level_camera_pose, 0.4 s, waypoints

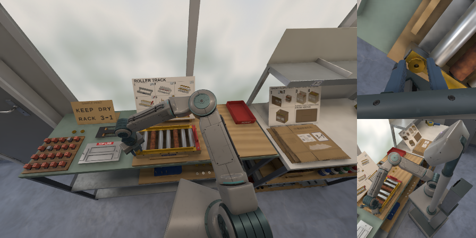R -238 641 321, 1 100 0, 70 0 71, 31. Base. Head 18 48. Camera 732, 0 74 67, 100 0 0
R440660330501600500570500571031 B500500500 E500500

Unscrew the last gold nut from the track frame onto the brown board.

R440660330500600500600500501031
